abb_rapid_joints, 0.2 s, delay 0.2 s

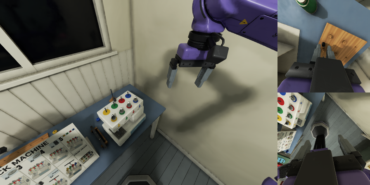R joints 152 41 69 98 7 -134 105, 389 -169 1267, 0 0 -100, 0 -100 0, 94. L joints 142 67 -47 68 8 -48 87, 223 749 780, 0 0 -100, 57 82 0, 22. Torso joints 744. Base. Camera 133 -2 1465, 73 -2 -68, -3 -100 0
T_ROB_R: MoveAbsJ [151.8,41.2,68.9,98.0,7.4,-134.4,104.8], vmax, fine, tool0;
T_ROB_R: g_MoveTo 94.0;
T_ROB_L: MoveAbsJ [142.4,66.6,-46.7,67.7,7.8,-47.5,86.7], vmax, fine, tool0;
T_ROB_L: g_MoveTo 22.2;
Set_torso [744.0];
Set_base [0.0,0.0,0.0];

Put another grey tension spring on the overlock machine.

T_ROB_R: MoveAbsJ [151.8,41.2,68.9,97.9,7.4,-134.4,104.9], vmax, fine, tool0;
T_ROB_L: MoveAbsJ [137.1,69.9,-40.5,64.9,5.1,-46.5,87.6], vmax, fine, tool0;
